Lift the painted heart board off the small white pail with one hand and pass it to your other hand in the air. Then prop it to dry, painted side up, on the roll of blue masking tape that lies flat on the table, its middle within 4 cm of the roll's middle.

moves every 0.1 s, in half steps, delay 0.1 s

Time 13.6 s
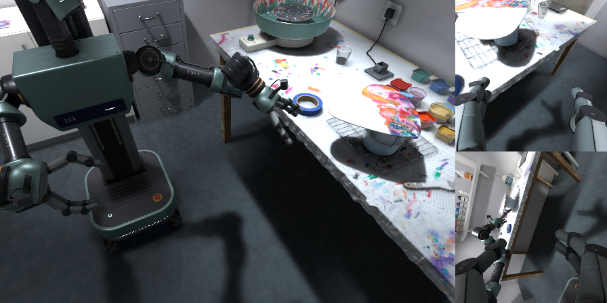C547 R425624344587542526476582448079t500451645i512547647m488547647e354665368 L548643413575560472468496405126t500575645i512426647m488426647e501655492

L552532525495488470500
L553532522494488468500
L555532520497488469500
L560532518497486469500
L563528513495486470500
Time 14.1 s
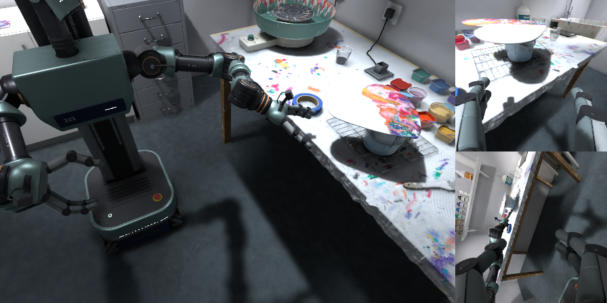C547 R425624344587542526476582448079t500451645i512547647m488547647e354665368 L563650418590538479478500402126t500575645i512426647m488426647e501648506

L562524511494488468500
L560520507494488468500
R496498501 L562518504495488470500
L555514498498490477500
L544508496498494484500
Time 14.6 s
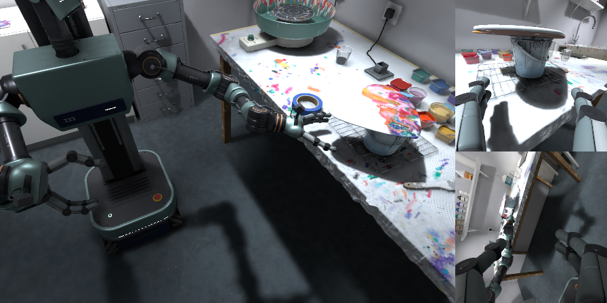C547 R425624344587543526476582448079t500451645i512547647m488547647e354665368 L582657420599510490490500400126t500575645i512426647m488426647e493671496

L527500498499496492500
L515498501
hold
hold
hold
L503500501
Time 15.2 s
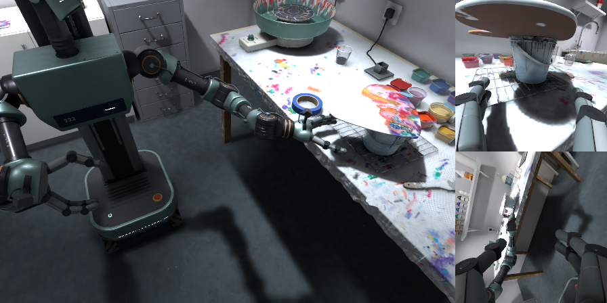C547 R425624344587542526476582448079t500451645i512547647m488547647e354665368 L587658419599507492492500400126t500575645i512426647m488426647e492673492

L511502500
L523506498
L531508497
L542506497
L550502496
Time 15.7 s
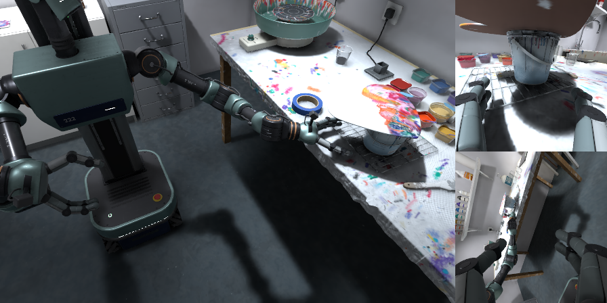C547 R425624344587542526476582448079t500451645i512547647m488547647e354665368 L594660419599507492492500400126t500575645i512426647m488426647e492674487

L552498495
L552496495
L552496495
L550496496
L548496497
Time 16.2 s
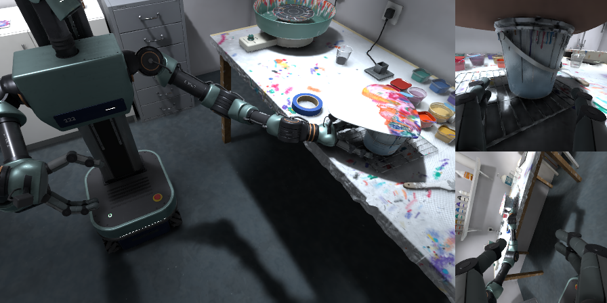C547 R425624344587542526476582448079t500451645i512547647m488547647e354665368 L609660417599507492492500400126t500575645i512426647m488426647e494671476

L545496496
L542496497
L535496497
L532496499
L529496497
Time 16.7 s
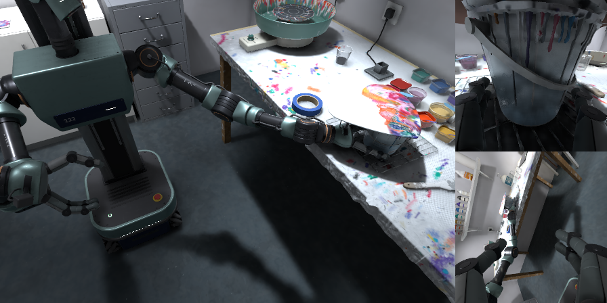C547 R425624344587542526476582448079t500451645i512547647m488547647e354665368 L621660416599506492492500400126t500575645i512426647m488426647e496664464

L525496497
L521496498
L513496499
L504496500
hold
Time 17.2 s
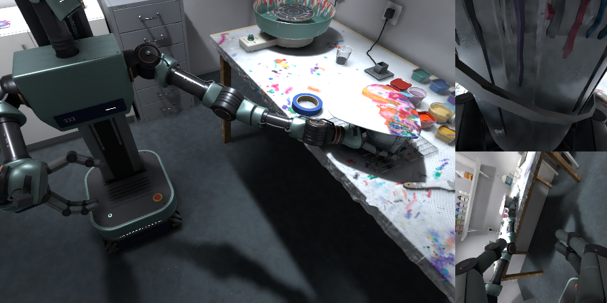C547 R425624344587542526476582448079t500451645i512547647m488547647e354665368 L626660415599506492492500400126t500575645i512426647m488426647e497655457

hold
L496496501
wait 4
L496494501
L494494502
hold
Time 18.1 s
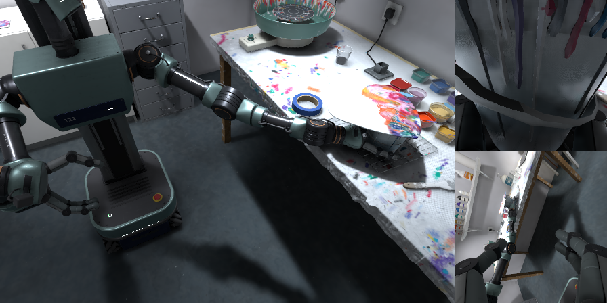C547 R425624344587542526476582448079t500451645i512547647m488547647e354665368 L627660415599507492492500400126t500575645i512426647m488426647e497655457

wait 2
Lt500496500i500504500m500504500
Lt500495500i500505500m500505500
Lt500495500i500505500m500505500
Lt500496500i500504500m500504500
Lt500496500i500505500m500505500
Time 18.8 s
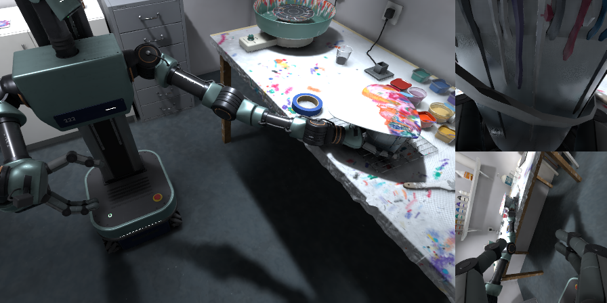C547 R425624344587542526476582448079t500451645i512547647m488547647e354665368 L626660415599507492492500400118t500568646i512433647m488433647e497655457

Li500504500m500504500
Lt500497500i500504500m500504500
Lt500497500i500504500m500504500
Lt500497500i500504500m500504500
Lt500497500i500504500m500504500
Lt500497500i500498500m500504500
Lt500497500m500504500
Lt500497500m500504500
Lt500497500m500504500
Lt500497500m500499500
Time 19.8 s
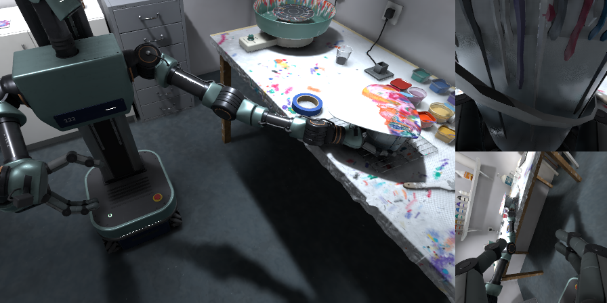C547 R425624344587542526476582448079t500451645i512547647m488547647e354665368 L626660415599507492492500400101t500559646i512437647m488444647e497655457

Lt500497500m500499500
Lt500502500m500501500
Lt500495501i500505501m500507501
Lt500487501i500511502m500512501
Lt500482501i500515502m500516501
Lt500484500
Lt500484500m500516500
Lt500484500
hold
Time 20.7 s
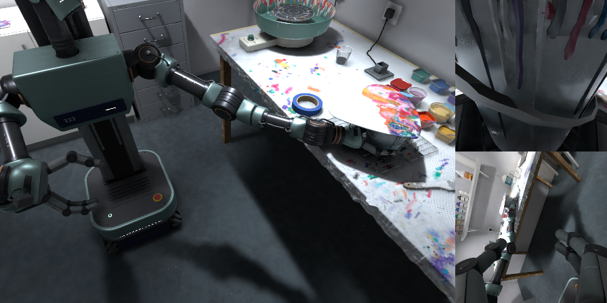C547 R425624344587542526476582448079t500451645i512547647m488547647e354665368 L626660415599506492492500400094t500555646i512442647m488446647e497655457

hold
L496492501
L496488501
L494482502
L494476502
L494476502
L496478501
L497484503
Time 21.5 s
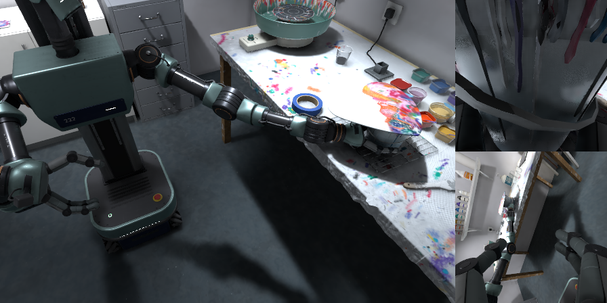C547 R425624344587542526476582448079t500451645i512547647m488547647e354665368 L626657415599506492492500400094t500555646i512442647m488446647e498655458

L497486503
L494490502
hold
hold
hold
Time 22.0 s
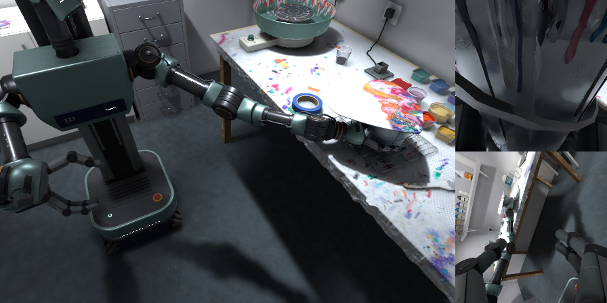C547 R425624344587543526476582448079t500451645i512547647m488547647e354665368 L626655415599506492492500400094t500555646i512442647m488446647e498655458

R500496500502498499500 L494494500
R506496498503498497500 L488492496
R513494495505496496500 L479492491500502500500
R519492495507496495500 L471490485
R523490493509496495500 L457488478501502502500
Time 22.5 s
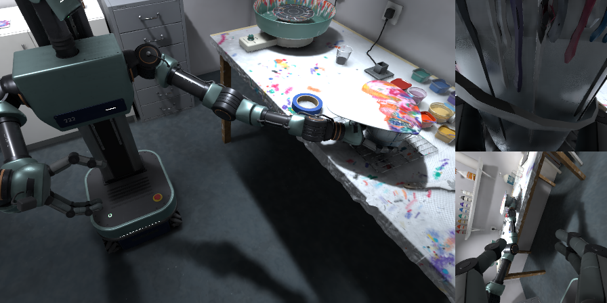C547 R428623343587540530479584450079t500451645i512547647m488547647e355664368 L623655413599506491491499400094t500555646i512442647m488446647e497659460

R525490493509494495500 L443488468503504501500
R525492493509494495500 L430488458502504499500
R525492493510496492500 L425488454500504500500
R525492493510496492500 L419488452500504500500
R523492493509498495500 L419488452500504500500
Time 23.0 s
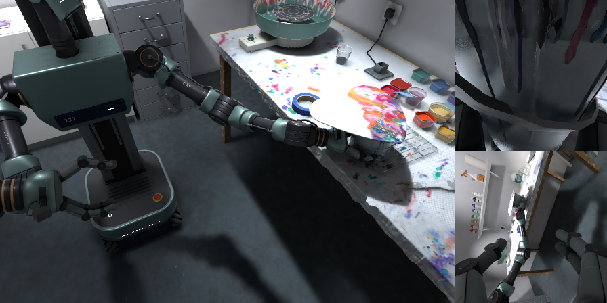C547 R436621341587531538486589457079t500451645i512547647m488547647e358660368 L605653401599507488488500401094t500555646i512442647m488446647e492670463

R526492494509498495500 L417492450500504500500
R526492494510496494500 L419492452500504500500
R526494494510496494500 L419494452500504500500
R525496493510498494500 L419494452500504500500
R526496494510498494500 L419494450500506500500
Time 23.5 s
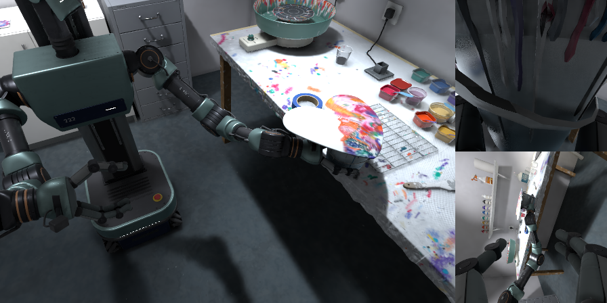C547 R444620339587523543492594466079t500451645i512547647m488547647e361656368 L583653388598507484484500401094t500555646i512442647m488446647e483679458

R528496496511498496500 L418492448
R528496496509500496500 L419496450500504500500
R526496494510500494500 L419496450500504500500
R526498496511500496500 L417496450500506500500
R526500496511500496500 L417494450
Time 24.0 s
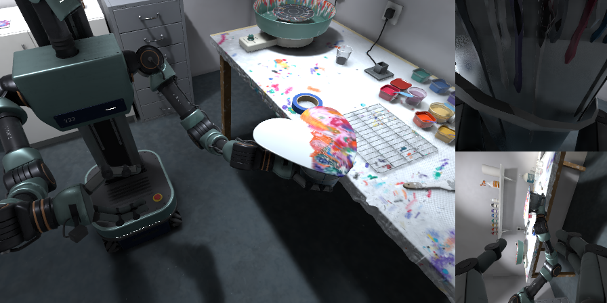C547 R452620338587515547496597476079t500451645i512547647m488547647e364652368 L561653373598506479479500402094t500555646i512442647m488446647e470686447

R529500497511500496500 L419496452501504502500
R529502497511500496500 L419494450500506500500
R529504497511500496500 L418494448500506500500
R527504498512500498500 L419496450
R526504501510502498500 L421496451500504500500
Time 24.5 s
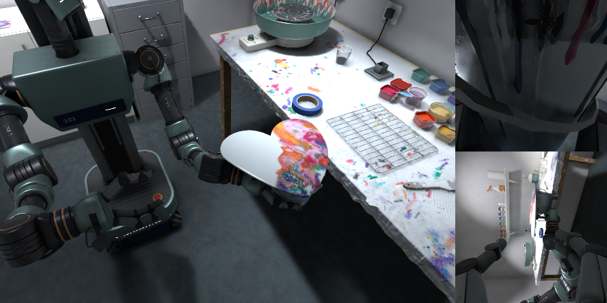C547 R461621336587507548500599487079t500451645i512547647m488547647e367647369 L540653359597507476476500403094t500555646i512442647m488446647e452688435

R528506500510502498500 L422496453500506500500
R529508502513502499500 L428496457
R526510501513502499500 L439496463500502500500i500509501
R524510502510504498500 L453496471500504500500
R520508503508504499500 L462494478
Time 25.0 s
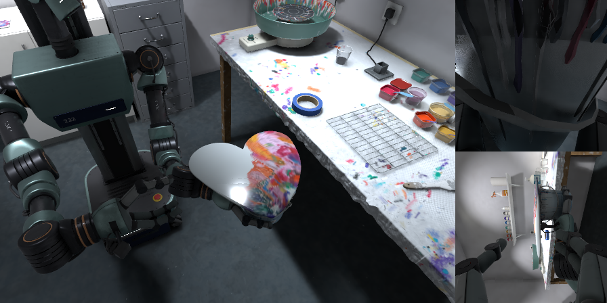C547 R469624336588501547500600497079t500451645i512547647m488547647e370642370 L522653348596506472472500404094t500555646i512442647m488446647e437687428

R514506503 L473496487
R506502504503500501500 L485496493
R501498504 L493496498
hold
hold
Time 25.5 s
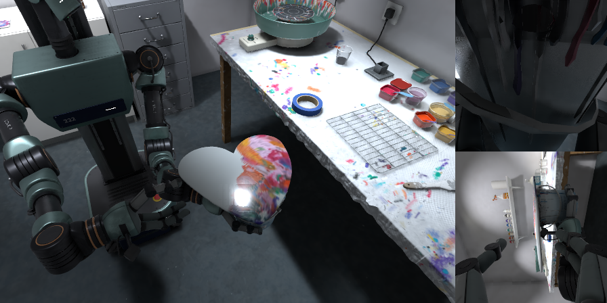C547 R472625336588500547500600500079t500451645i512547647m488547647e370640370 L518653346596506472472500404094t500555646i512442647m488446647e434686427

hold
hold
hold
R496498506 L501498502
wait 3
R502494512
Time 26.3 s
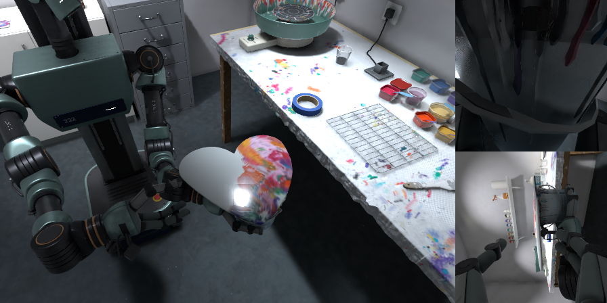C547 R472625336589500547500600500079t500451645i512547647m488547647e371641370 L519653346596506472472500404094t500555646i512442647m488446647e434686427

R510490522499502498500
R522488536499502496500
R532488545499502496500
R532492545
R528496539499502498500
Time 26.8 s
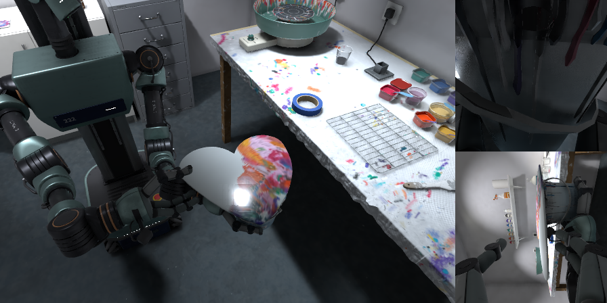C547 R479623345589499545502600499079t500451645i512547647m488547647e375646375 L519653346596506472472500404094t500555646i512442647m488446647e434686427

R518496530
R509498518
R502498510
hold
hold
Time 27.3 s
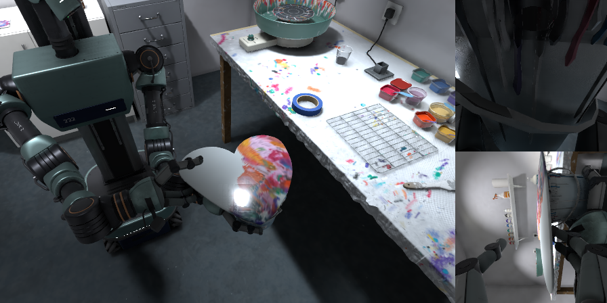C547 R482623349589498545502600499079t500451645i512547647m488547647e377648378 L519653346596506472472500404094t500555646i512442647m488446647e434686427

R496498501499500498500t500501500
Rt500514504i500496503m500496503
Rt500537506i500483507m500483507
Rt500559500i500474508m500474508
R497496503t500570484i500468506m500468506
Rt500555479
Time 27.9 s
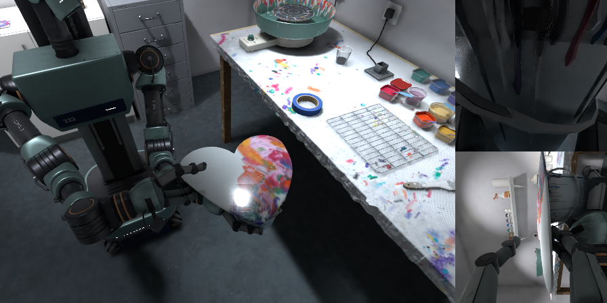C547 R482623349589498545503600499019t500495651i512531655m488531655e377648378 L519653346596506472472500404094t500555646i512442647m488446647e434686427

Rt500533482i500485500m500485500
Rt500527482
Ri500480498m500481498
Rt500527481i500477498m500477498
Rt500529478i500474497m500474497
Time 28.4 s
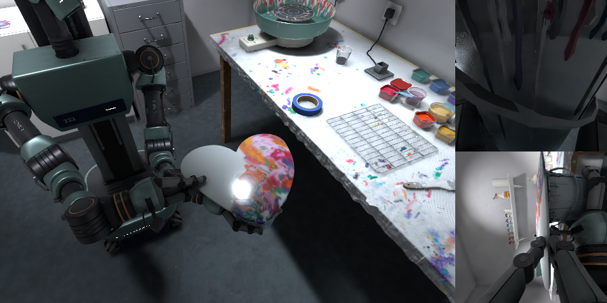C547 R482623349589498545503600499000t500517646i512532658m488532658e377648378 L519653346596506472472500404094t500555646i512442647m488446647e434686427

R497490503t500532475i500472497m500472496
R496482501t500534473i500471496m500471496
R498466501501506502500t500536470i500468495m500468495
R499456498501510502500t500537469i500465494m500464494 L499496503
R508458486501516502500t500537468i500462493m500462493 L504498505
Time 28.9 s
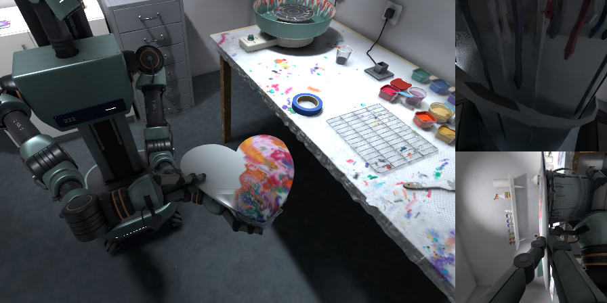C547 R482618348591499542502600499000t500517645i512532658m488532658e377646378 L519653346596506472472500404094t500555646i512442647m488446647e434686427

R516466470501520504500i500459492m500459492 L512498510
R522480462501520504500t500538467i500456491m500457491 L524498519
R523490464501516502500t500538466i500454489m500454489 L539496528500498500500
R515498473501512502500t500539465i500452488m500452488 L555496537500496500500
R507498485500508500500t500539464i500450487m500450487 L566496545500496500500
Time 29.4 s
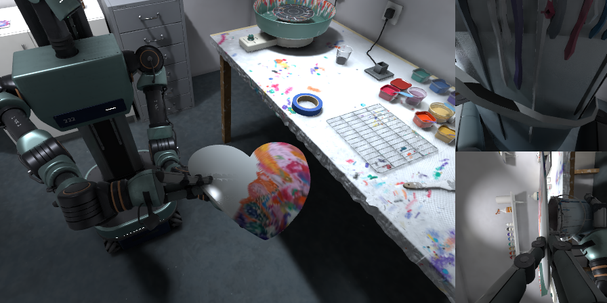C547 R488613340596502528499600500000t500517646i512531658m488531658e378638377 L526653350596506473473500404094t500555646i512442647m488446647e442688430

R502498495t500540463i500448485m500448485 L575496551500496500500
R498496501i500445483m500446484 L583496556500494500500
Rt500541461i500444482m500444482 L584496558500494500500
Ri500443481m500444481 L582496557500494500500
Rt500542459m500444481 L584496558500494500500
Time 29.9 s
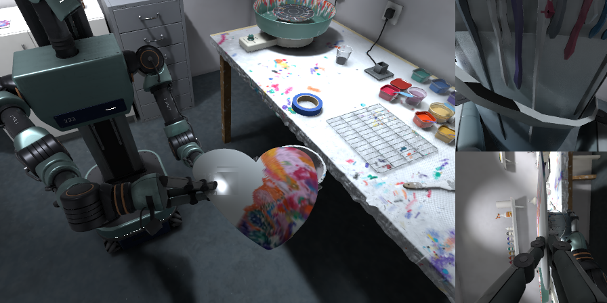C547 R489613338597502526498600500000t500516646i512530658m488530658e378637376 L546653363597506477477500403094t500555646i512442647m488446647e457688438

Rm500444481 L582496557
Rt500543458m500444480 L582496557500496500500
L583496556500494500500
Rt500543457i500444480 L583496554500494500500
Rt500543458 L581494555500494500500
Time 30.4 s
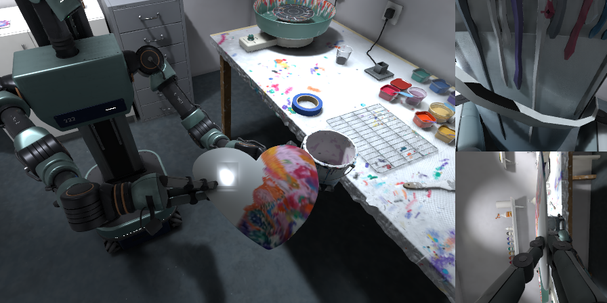C547 R489613338597502526498600500000t500516646i512529658m488528658e378637376 L572653379598506482482500402094t500555646i512442647m488446647e478682453

Rt500544457i500444480 L582494557
Rt500544458i500444480 L582494557500496500500
Rt500544457 L584494558500494500500
Rt500544458 L583494556500494500500
Rt500544457 L581496555500496500500
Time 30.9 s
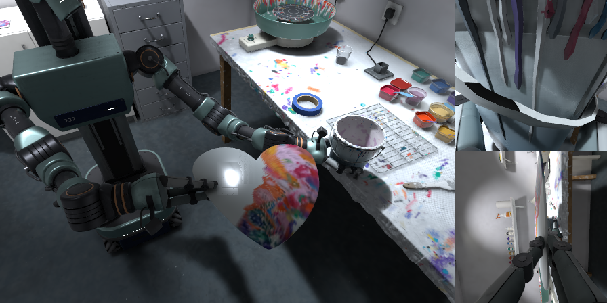C547 R489613338597502526498600500000t500515647i512528658m488528658e378637376 L596653395599506486486500401094t500555646i512442647m488446647e489673461

Rt500544458 L582496557500496500500
Rt500544457 L578496554500494500500
Rt500544458 L573494551
Rt500544457 L564496544500496500500
Rt500544458 L553498538
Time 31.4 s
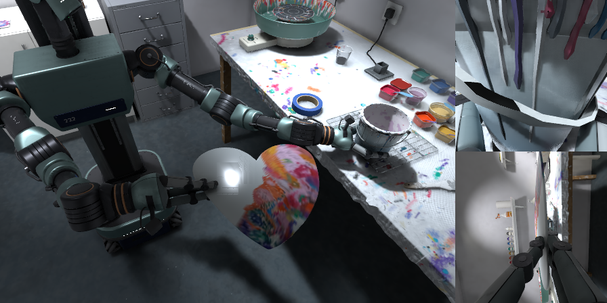C547 R489613338597502526498600500000t500515647i512528658m488528658e378637376 L618653409599506491491500400094t500555646i512442647m488446647e496661460

Rt500544457 L538508526
Rt500544458 L524516519
Rt500544457 L511520511
Rt500544458 L500518504
Rt500544457 L496510501
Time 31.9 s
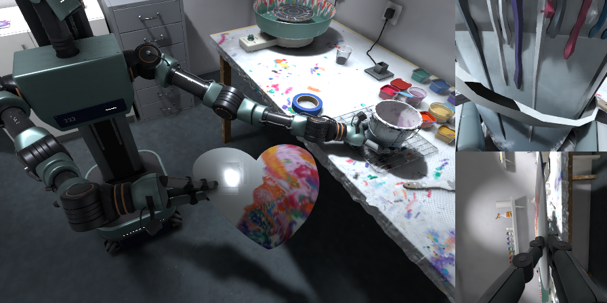C547 R489613338597502526498600500000t500515647i512528658m488528658e378637376 L627658415599507491491500400094t500555646i512442647m488446647e498655457

Rt500544458 L494502502
Rt500544457 L494498502
Rt500544458
Rt500544457
Rt500544458
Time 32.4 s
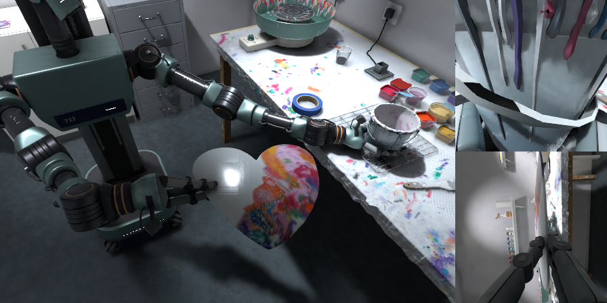C547 R489613338597502526498600500000t500515647i512528658m488528658e378637376 L627660415599507491491500400094t500555646i512442647m488446647e498654456

Rt500544457
Rt500544458
Rt500544457 L493494503
R494494502t500544458 L491492504
Rt500544457
Rt500544458
Rt500544457 L494494502
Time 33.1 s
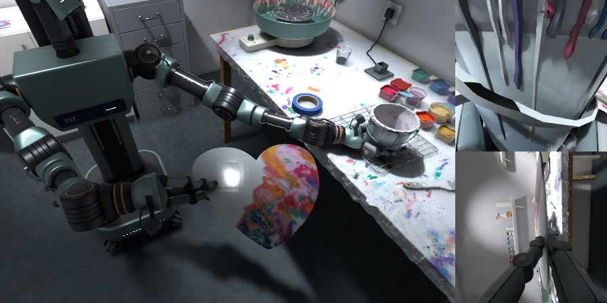C547 R489613338597502526498600500000t500515647i512528658m488528658e378637376 L627660415599507491491500400095t500555646i512441647m488445647e497656457

Rt500544458
Rt500544457 Lt500490501i500505501m500509501
Rt500544458 Lt500498500i500501500m500502500
Rt500544457 Lt500501500i500499500m500499500
Rt500544458 Lt500502500i500498500m500498500
Rt500544457 Lt500503500i500497500m500497500
Rt500544458 Lt500506500i500494500m500492500
Rt500544457 Lt500518499i500486500m500485500
Rt500544458 Lt500512501m500490501
Rt500544457 Li500494500m500492500
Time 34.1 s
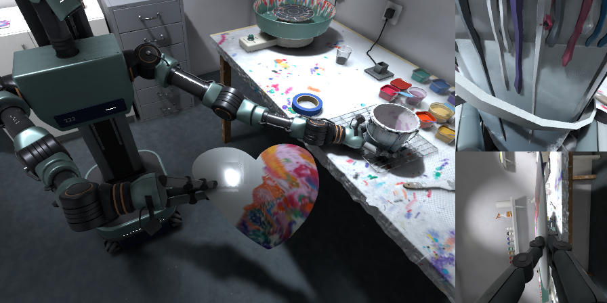C547 R488613338597502526498600500000t500515647i512528658m488528658e378637376 L626660415599507491491500400126t500572645i512426647m488430647e497655457

Rt500544458 Lt500503500m500496500
Rt500544457
Rt500544458 L494496502
Rt500544457
Rt500544458
Rt500544457
Rt500544458
Rt500544457
Rt500544458 L491494504
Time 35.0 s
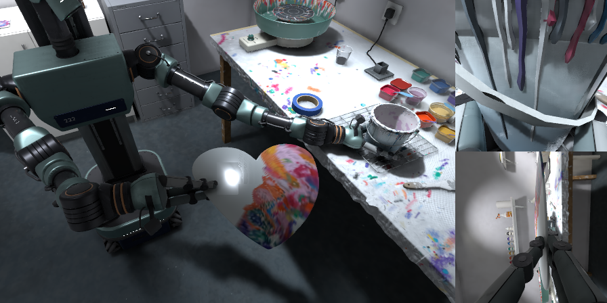C547 R489613338597502526498600500000t500515647i512528658m488528658e378637376 L626660415599507491491500400126t500575645i512426647m488426647e497656457

Rt500544457 L482492505
Rt500544458 L470492505
Rt500544457 L456490508
Rt500544458 L437488509
Rt500544457 L422488508501500497500
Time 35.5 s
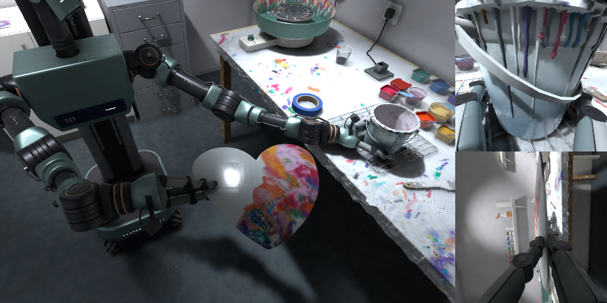C547 R489613338597502526498600500000t500515647i512528658m488528658e378636376 L619659416599507491491500400126t500575645i512426647m488426647e496666468

Rt500544458 L410486506507502495500
Rt500544457 L406484501514506491500
Rt500544458 L407480497520512486500
Rt500544457 L411478491527514481500
Rt500544458 L415474485529514480500
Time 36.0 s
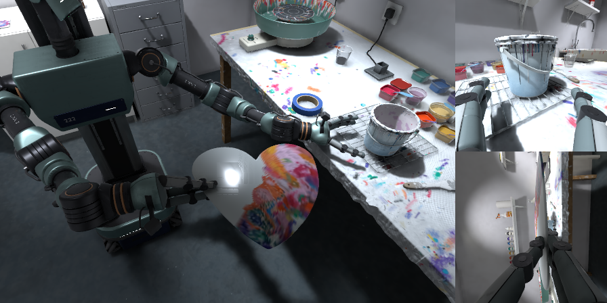C547 R488613338597502526498600500000t500515647i512528658m488528658e378636376 L595656415599500485486513402126t500575645i512426647m488426647e493673489

Rt500544457 L419470478529514480500
R496498501t500544458 L425468471529514480500
Rt500544457 L425468466529516480500
Rt500544458 L426466462529516480500
Rt500544457 L426466462531514482500
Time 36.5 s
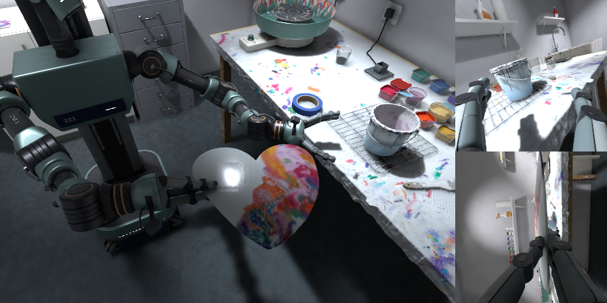C547 R489613338597502526498600500000t500515647i512528658m488528658e378636376 L574648407595489470477543412126t500575645i512426647m488426647e491674497

Rt500544458 L426466464530514482500
Rt500544457 L424468465529516480500
Rt500544458 L424468465529516480500
Rt500544457 L425468466529514480500
Rt500544458 L422470470529514480500
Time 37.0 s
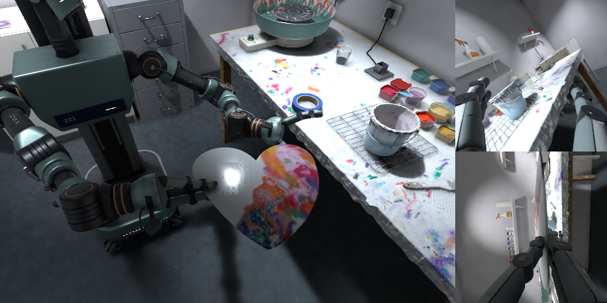C547 R489613338597502526498600500000t500515647i512528658m488528658e378636376 L554640397587484454477569431126t500575645i512426647m488426647e489677497

Rt500544457 L420470470530516482500
Rt500544458 L418470471530516482500
Rt500544457 L421470472529516480500
Rt500544458 L421472472529516480500
Rt500544457 L421472472530514482500
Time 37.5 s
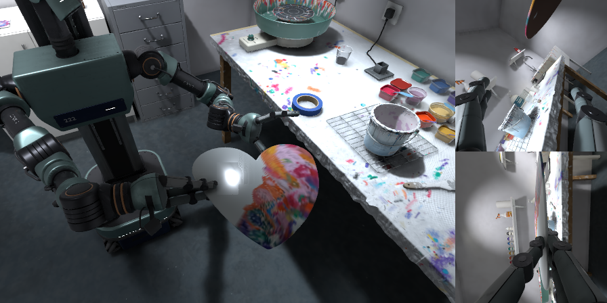C547 R489613338597502526498600500000t500515647i512528658m488528658e378636376 L533633388577485438483588456126t500575645i512426647m488426647e486681493

Rt500544458 L422472474528514483500
Rt500544457 L424474475528514483500
Rt500544458 L429474478528514483500
Rt500544457 L431474477525514482500
Rt500544458 L431474477523514483500
